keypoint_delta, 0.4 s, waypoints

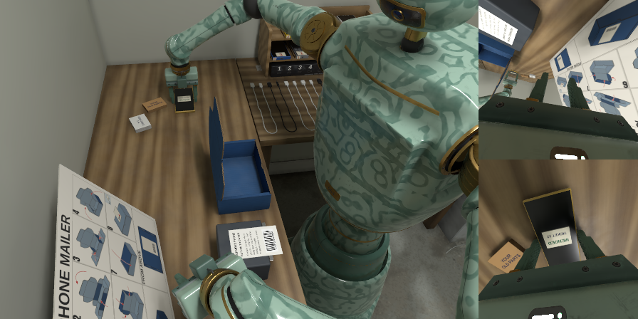R -184 752 1047, 0 100 2, 99 0 15, 72. L -68 583 283, -43 70 56, -79 0 -61, 38. Base. Camera 766, 2 71 70, 100 -3 0

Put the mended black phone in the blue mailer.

R501496499505501502493501500 L500496500 B500500500
